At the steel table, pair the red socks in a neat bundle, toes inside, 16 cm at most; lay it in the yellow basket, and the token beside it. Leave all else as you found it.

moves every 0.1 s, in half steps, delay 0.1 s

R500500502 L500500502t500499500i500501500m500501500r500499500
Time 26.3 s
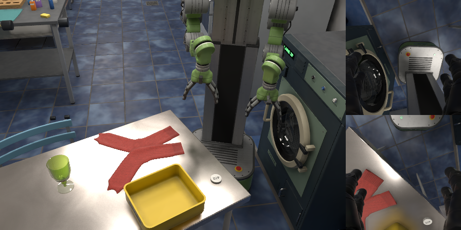C538 R533709551500600500598500480126t518426647i518574647m482574647r482426647e528673623 L606726542500600500402500521126t518574647i518426647m482426647r482574647e626685613

R498502494500498500500t500506500i500494500m500494500r500506500 L500500498500490500500t500494500i500506500m500506500r500494500
R497504484500492500500t500512500i500489500m500489500r500511500 L498498492500474500500t500488500i500512500m500512500r500488500
R495506472500486500500t500511500i500489500m500489500r500511500 L497498484500454500500t500489500i500512500m500512500r500488500e495500484
R494510460500482500500t500509499i500489499m500489499r500511499 L495500478500436500500t500491500i500511500m500511500r500489500e493500478
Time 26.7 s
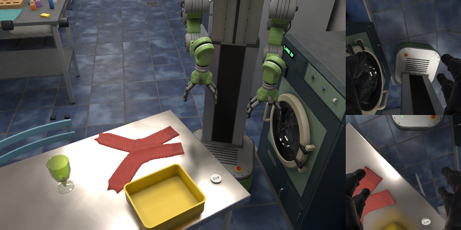C538 R532710548500600501599500485111t518437647i518564647m482564647r482436647e528674619 L605726540500600500400500501110t518563647i518437647m482437647r482563647e626686611

R490512451498480500500t500506500i500489500m500489500r500511500 L495500474500428500500t500494500i500511500m500511500r500489500e493498476
R490514450498478500500t500505500i500489500m500489500r500511500 L495500474500426500500t500495500i500511500m500511500r500489500e493494476
R490512448498478500500t500506500i500488500m500488500r500512500 L493498474498424500500t500495500i500511500m500511500r500489500e491498474
R490512448498478500500t500507500i500489500m500489500r500511500e499504474 L493498472498424500500t500493500i500511500m500511500r500489500e491502472
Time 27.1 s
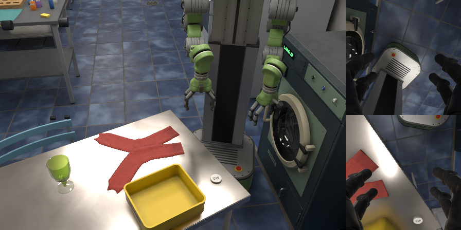C538 R530713536500600501600500502090t518444647i518551647m482551647r482449647e528675609 L604726534500600500415500447090t518556647i518450647m482450647r482550647e624685605

R490514446498476500500t500508500i500489500m500489500r500511500 L493498472500424500500t500492500i500511500m500511500r500489500e491504468
R491514442500476500500t500508500i500488500m500488500r500512500e499496472 L493498472500424500500t500491500i500512500m500512500r500488500e491500468
R489516437500474500500t500508500i500488500m500488500r500512500e499492476 L493500468500424500500t500491500i500512500m500512500r500488500e492502466
R489516433500472500500t500509500i500488500m500488500r500512500 L494498464498426500500t500491500i500512500m500512500r500488500e490502463
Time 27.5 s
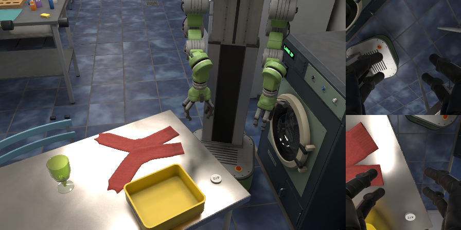C538 R528716523500600500598500520067t518454647i518537647m482537647r482463647e528672598 L603726527500600501458500409066t518545647i518463647m482463647r482537647e622685598

R487516429500472500500t500509500i500488500m500488500r500512500 L492500464498426500500t500492500i500512500m500512500r500488500
R487516431498472500500t500511500i500489500m500489500r500511500 L492500466500424500500t500490500i500507500m500507500r500493500
R489516435496472502500t500512500i500494500m500494500r500506500 L493500468500424500500t500488500i500506500m500506500r500494500e492496466
R489516439496474502500t500512500i500496500m500496500r500504500 L493498470500424500500t500488500i500504500m500504500r500496500
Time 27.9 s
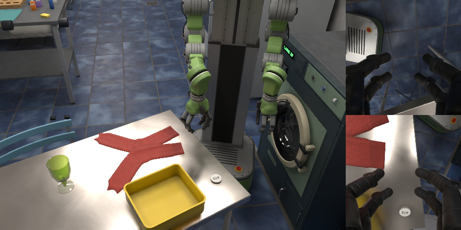C538 R525721508500600501591499541041t518467647i518524647m482524647r482476647e527670583 L601727519500600501514501401043t518533647i518474647m482474647r482526647e620686590

R490514446498476500500t500501499i500497499m500497499r500503499 L493498472498424500500t500498499i500504499m500504499r500496499
R490514448498476500500t500508497i500485495m500485495r500515495 L493500472498424500500t500491497i500516495m500516495r500484495e491504470
R490514448496476500500t500503500i500499500m500499500r500501500 L493500474500424500500t500496500i500501500m500501500r500499500
R490514450496478500500i500503501m500503501r500497501 L495500476500424500500t500493499i500508498m500508498r500492498
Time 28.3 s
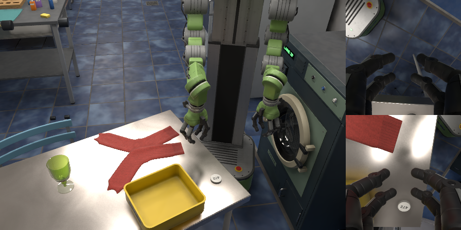C538 R523724495500600501582499557024t518476645i518516644m482516644r482484644e526667572 L600727512500600500566500425023t518524645i518484644m482484644r482516644e618687583

R492512452498480500500i500506502m500506502r500494502 L495500476498428500500t500484495i500518493m500518493r500482493e493500474
R492510456498480500500t500502501i500504501m500504501r500496501 L495498476498430500500t500500501i500495501m500495501r500505501
R494508466498484500500t500502500 L495498482500442500500t500504502
R495506478498490500500 L496498490500462500500
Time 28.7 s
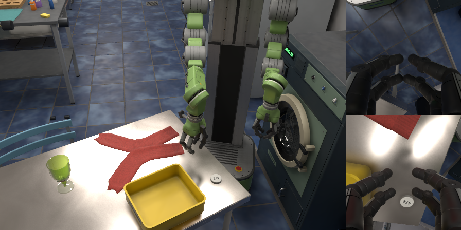C538 R521727485500600501573499568029t518477647i518522647m482522647r482478647e525662562 L598727507500600500595500467019t518520646i518484645m482484645r482516645e617687578

R496502490498494500500 L500498496500480500500
hold
hold
hold
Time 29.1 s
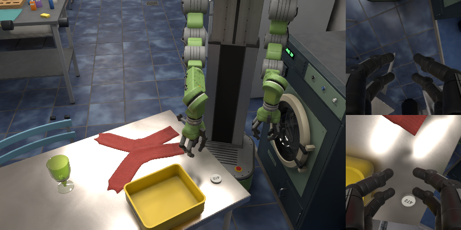C538 R521727484501600500571499570029t518477647i518523647m482523647r482477647e524662561 L598727506500600501597500476029t518523647i518478646m482478646r482522646e617687577

hold
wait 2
L500498504
R500498504
hold
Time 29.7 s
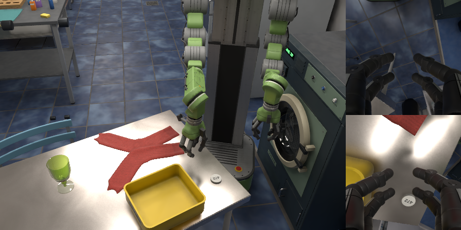C538 R521727484500600500571500570029t518477647i518523647m482523647r482477647e525662561 L598727506500600501597500476029t518523647i518478646m482478646r482523646e617687577

hold
hold
B501497500
B502490500
B505481500
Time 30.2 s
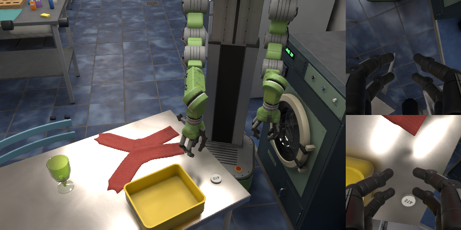C538 R520727484500600500571500570029t518477647i518523647m482523647r482477647e523662561 L598727506500600501597500476029t518523647i518478646m482478646r482523646e615687577

R494500504500500500500 B507471500
B509462499
L492498502 B511454499
B513448500
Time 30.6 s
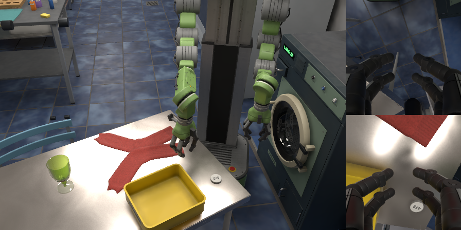C538 R506727483500600500572500570029t518477647i518523647m482523647r482477647e506662560 L583727505500600501597500476029t518523647i518478646m482478646r482523646e599687576

B514443500
B514439499
B515437499
B516436500
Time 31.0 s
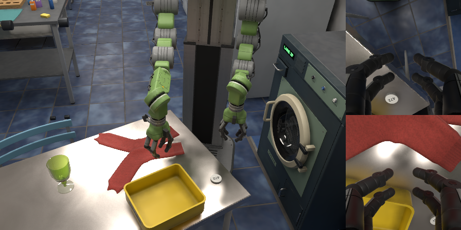C538 R479727483500600500572500570029t518477647i518523647m482523647r482477647e479662560 L556727505500600501597500476029t518523647i518478646m482478646r482523646e571687576

B516436500
B515438499
B514441499
B513446499
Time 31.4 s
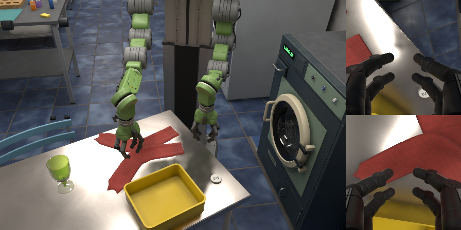C538 R449727482500600500572500570029t518477647i518523647m482523647r482477647e451662559 L527727504500600501597500475029t518523647i518477646m482478646r482523646e543687575

B511452500
B510459500
B508467500
B506476499
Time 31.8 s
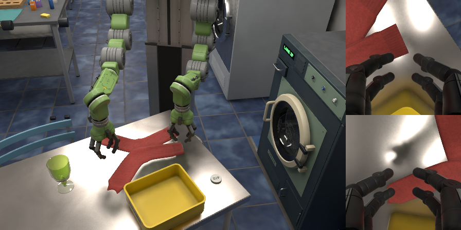C538 R428727481500600500572500570029t518477647i518523647m482523647r482477647e431662559 L506727503500600500597500475029t518523647i518477646m482477646r482523646e524687574

B503486500
B502494501
B502492510
B505481524
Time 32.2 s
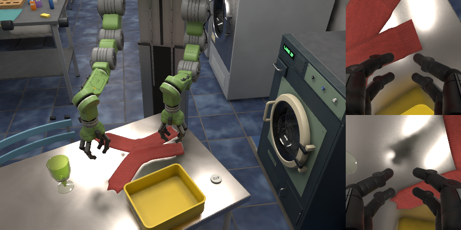C538 R423727481500600500572500570029t518477647i518523647m482523647r482477647e427662558 L501727503500600500597500476029t518523647i518477646m482477646r482523646e519687575

B509468540
B513458553
B515451562
B517447567
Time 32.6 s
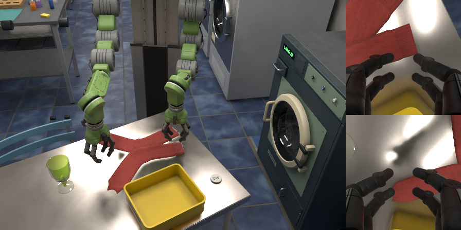C538 R429727473500600500562500579029t518477647i518523647m482523647r482477647e421662548 L503727505500600500599500489029t518523647i518477646m482477646r482523646e510687578

B517447568
B516450565
B514456557
B511465546
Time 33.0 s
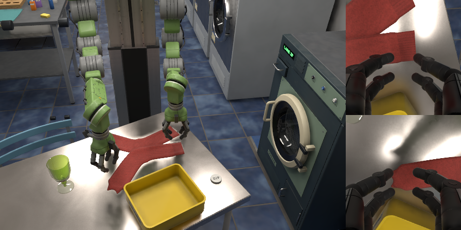C538 R438727462500600500544500590029t518477647i518523647m482523647r482477647e416662534 L504727508500600501600500509029t518523647i518477646m482477646r482523646e497687582

B507475532
B504487517
hold
hold
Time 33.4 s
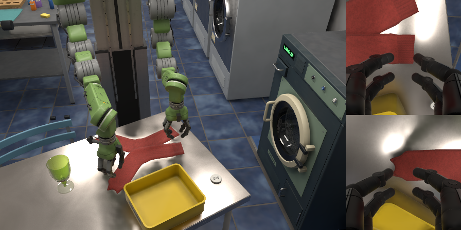C538 R443727457500600500537500593029t518477647i518523647m482523647r482477647e416662530 L504727509500600501598500517029t518523647i518477646m482477646r482523646e493687582

hold
hold
hold
R496502500 L496502500
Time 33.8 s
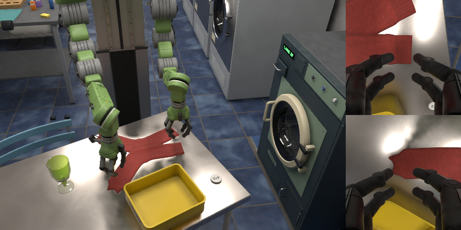C538 R444727458500600500537500593029t518477647i518523647m482523647r482477647e416662530 L506727510500600500599500517029t518523647i518477646m482477646r482523646e493687582

R498518502 L496516502
R498536502 L498536504
R498556502500498500500 L498558504498498500500
R500568500 L496570504
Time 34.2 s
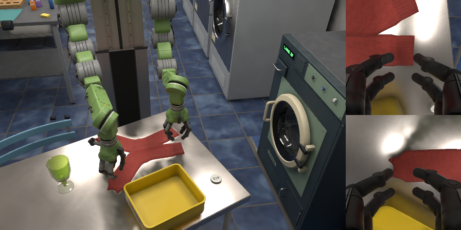C538 R443733458500600500537500593029t518477647i518523647m482523647r482477647e416664529 L505733510500600501598500517029t518523647i518477646m482477646r482523646e493692583

R498564500 L496564502
R498548500 L496550502
R498538502 L498536502
R500530504 L500530504
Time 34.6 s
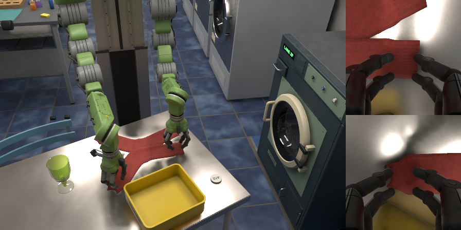C538 R443746457500600501536499593029t518477647i518523647m482523647r482477647e416667528 L504746510500600500598500518029t518523647i518477646m482477646r482523646e492696585

R500514504 L500516504
hold
R498506504
Li500499501r500501501
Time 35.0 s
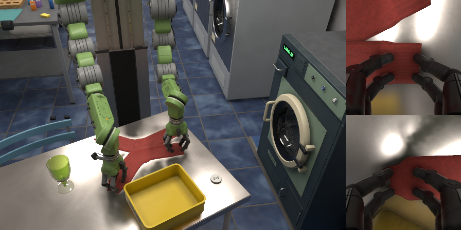C538 R443749457500600500536500593029t518477647i518522646m482522646r482477647e416668527 L504748510500600499598500518028t518522646i518478646m482478646r482522646e492697586

Rr500501500 Lm500499501
Rt500505500i500496500m500496500r500505500 L498508502t500496501i500504501m500504501r500496501
R500506508 L496508502t500496500
R502506510t500505500i500496500m500495500r500505500 L494508502t500495500i500505500m500505500r500495500
Rt500505500i500496500m500496500r500505500 L494508504t500495500i500505500m500506500r500495500
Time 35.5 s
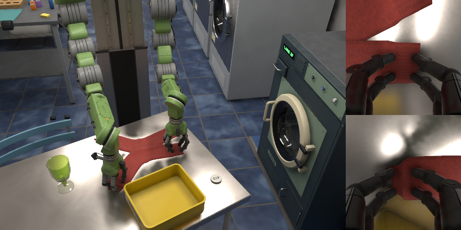C538 R443749458500600500536500593020t518482646i518519646m482518646r482482646e416668528 L503748509500600499598500518021t518518646i518481647m482481647r482519647e492697585

R500504508t500505500i500496500m500496500r500505500 L494506504i500505500m500505500r500495500
R502504510t500504500m500496500r500504500 L494506504t500496500i500505500m500505500r500495500
R502504510t500504500i500497501m500497501r500504500 L494506502t500496500i500505500m500505500r500495500
R500504510t500504500i500497501m500497501r500504500 L494506504t500496500i500505500m500505500r500496500
